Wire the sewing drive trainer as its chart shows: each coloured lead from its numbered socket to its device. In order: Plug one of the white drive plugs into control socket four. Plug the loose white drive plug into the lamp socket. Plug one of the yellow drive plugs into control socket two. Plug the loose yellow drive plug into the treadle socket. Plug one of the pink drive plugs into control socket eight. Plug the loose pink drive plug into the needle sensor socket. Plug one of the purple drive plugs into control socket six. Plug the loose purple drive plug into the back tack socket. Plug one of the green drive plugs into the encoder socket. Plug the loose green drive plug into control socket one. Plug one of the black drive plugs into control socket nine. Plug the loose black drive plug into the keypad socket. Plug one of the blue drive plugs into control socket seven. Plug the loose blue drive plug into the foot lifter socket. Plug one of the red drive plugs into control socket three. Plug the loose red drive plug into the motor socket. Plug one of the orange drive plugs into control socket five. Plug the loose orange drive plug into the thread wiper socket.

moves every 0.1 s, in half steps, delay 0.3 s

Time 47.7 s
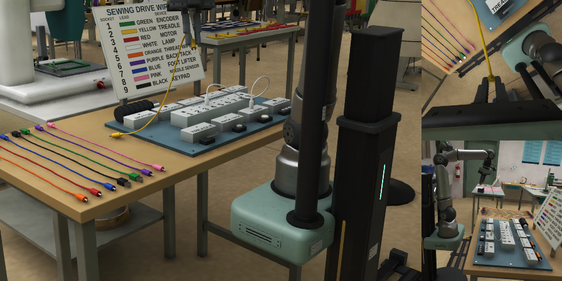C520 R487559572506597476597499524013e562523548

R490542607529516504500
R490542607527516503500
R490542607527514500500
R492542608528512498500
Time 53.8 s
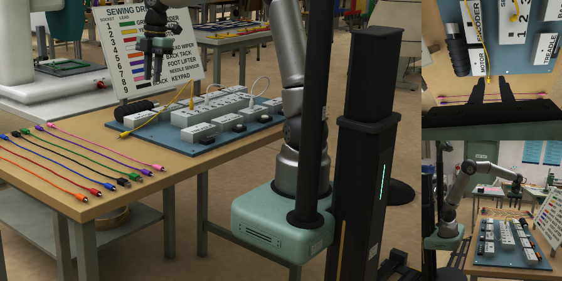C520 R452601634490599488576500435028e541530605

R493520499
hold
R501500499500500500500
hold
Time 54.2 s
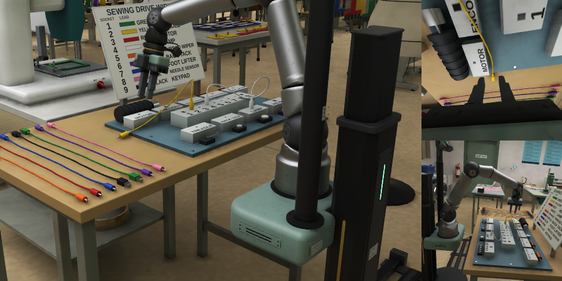C520 R447613633480596479570500429028e541533612

R499500499500500500503
R494508495497500503500
R488518486493500507500
R480530480489500512500
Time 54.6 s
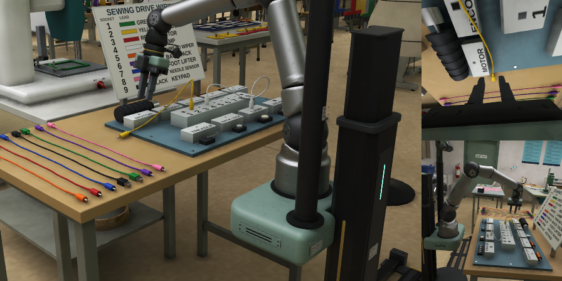C520 R447613633479596479570500429030e541533612

R473538473487500515500
R467546468482500517500
R464550462481500518500
R468548466485500516500
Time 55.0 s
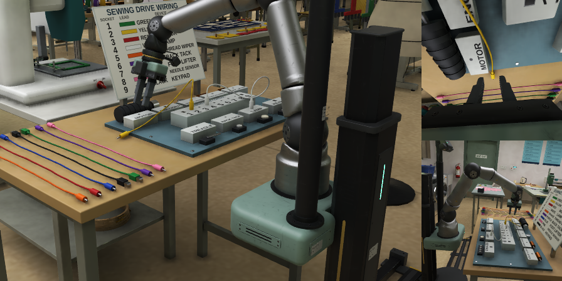C520 R444618629473593473570500429031e540534615

R476540473489500512500e495528539
R480534480492500509500
R482532484
R486530485499500501500
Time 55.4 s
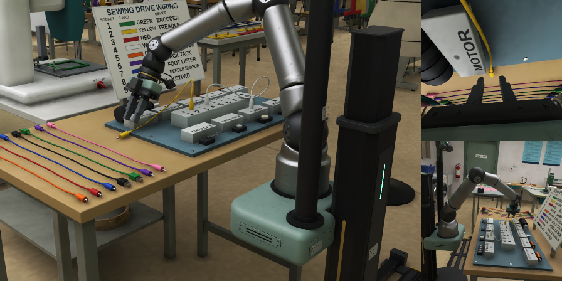C520 R437628622462585463570500429031e539540623

R489528488499500501500
R494516495
hold
hold
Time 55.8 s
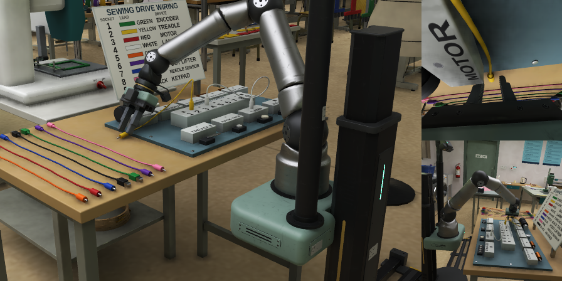C520 R433636618460582460570500429031e536544628

R500500500500500500469
hold
hold
hold
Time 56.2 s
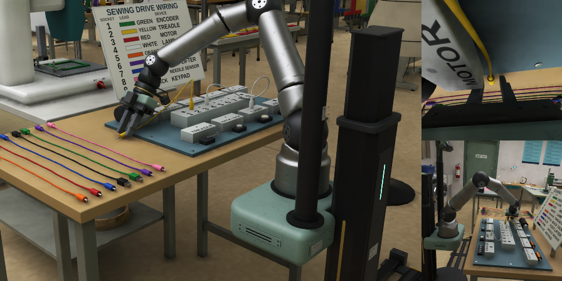C520 R433637617459582460570500429031e535545629

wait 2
R503478500503500497500
R508456500507498493500
R515436498515496486500
R523426499522496482500e506452430
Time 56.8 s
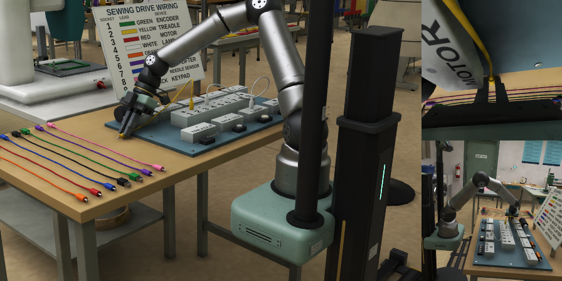C520 R433637617459582460570500429012e535545629

R528418498524496479500
R531418501527494476500
R533420500528494474500
R533420500528494474500
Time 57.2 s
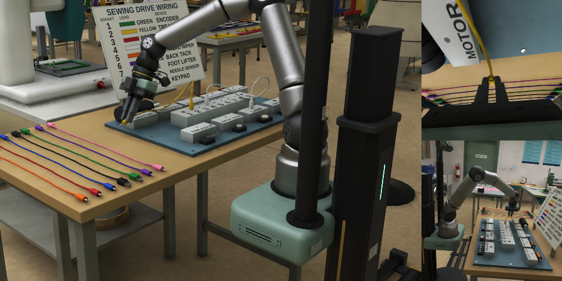C520 R436624617468589468572501430012e536537617

R534422504526494475500
R537424506526494475500
R542428510528494474500
R548434516530494476500
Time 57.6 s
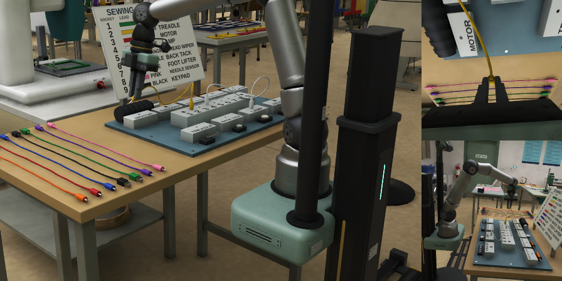C520 R443605617486598487575502434012e537529602

R561444525527494476500
R573458533527492476500
R585474534529492477500
R595486523530492479500
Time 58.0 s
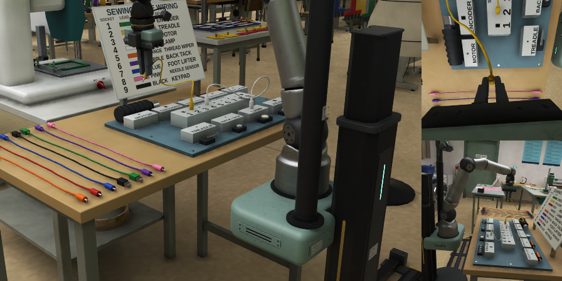C520 R452589619505600508578501438012e538526593

R590490489529492480500
R578496455527492482500
R564516434527490482500
R550542435525490482500e529500435
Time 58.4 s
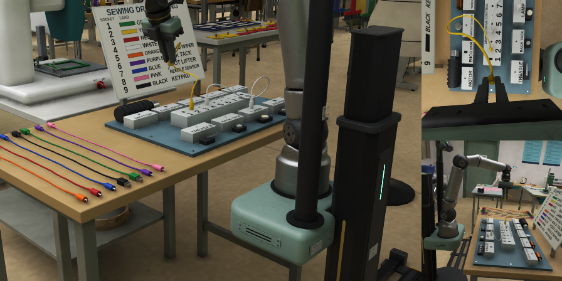C520 R471582626520593530582501443012e545523581

R529570459520492486500
R513592482518494489500
R505602497514494491500
R501598501511492491500
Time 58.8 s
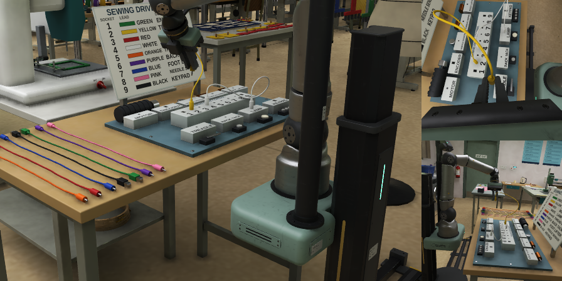C520 R486586614530581550586500449012e555521563

R499584501
R497570500
R501550499
R500532500
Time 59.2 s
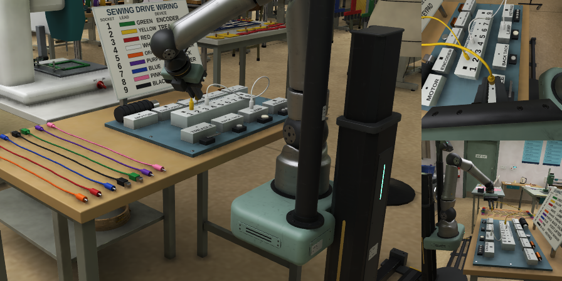C520 R488607612533572561589499454012e548522573

R500514500501500501500
hold
hold
hold
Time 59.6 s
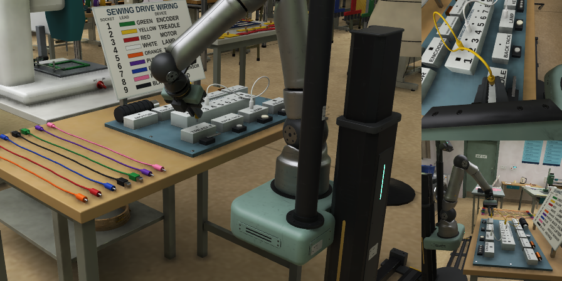C520 R488619612533572562589499454012e541523582

R500508500499500499500
R499514501
R499516501
R500516500499500501500
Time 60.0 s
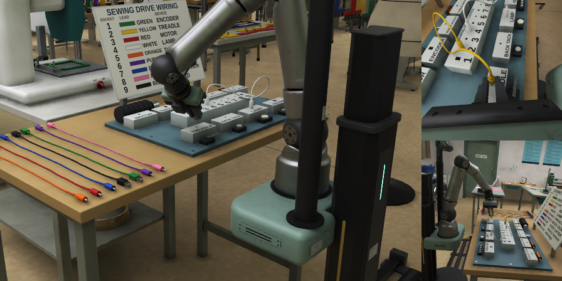C520 R488619612532571562589500454012e541523583

R500516500
R500516500
R500520500
R501520501
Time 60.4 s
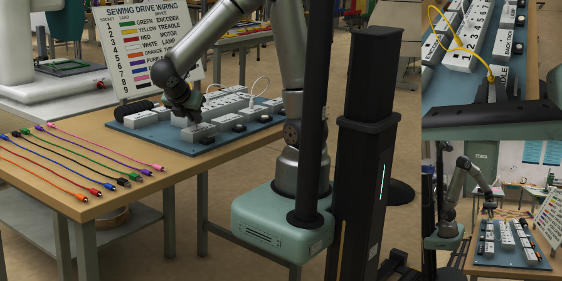C520 R487623612532572562589499454012e539524585

R501524501
R501522501
hold
hold
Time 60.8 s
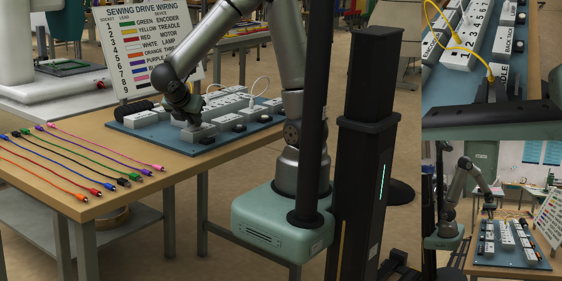C520 R487625612532571562589500454012e537525587

R501510501
R501500501
R501498501
R501498501499500501512
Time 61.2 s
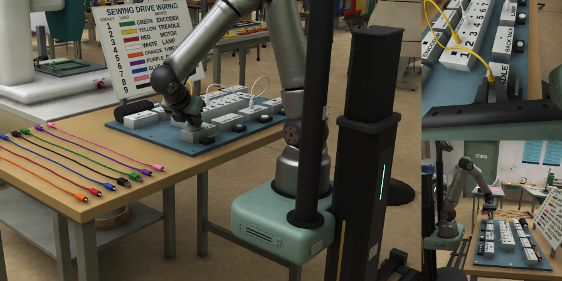C520 R487625612533570563589499454012e535525588

hold
R500498500
hold
R500498500
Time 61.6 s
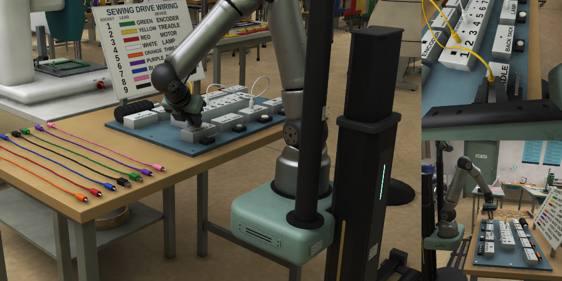C520 R488625612532572562589499454020e537525586

R500484500
R499468499
R499454499496498502500
R499446499489494503504
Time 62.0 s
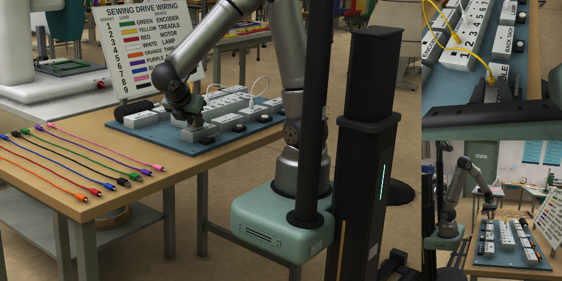C520 R488625612532572562589499454024e538525586

R500446497479488505500
R496450496472484507500
R496452496471484509500
R494452495471482509500e535504432
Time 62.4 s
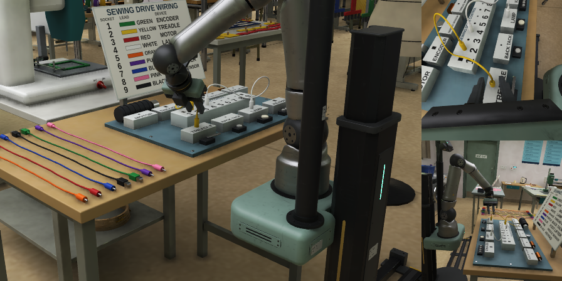C520 R487614612529576558590498457028e546522577

R494452495471482509500e528506447
R495452493469482507500
R495452493469480507500
R494454489469480507500
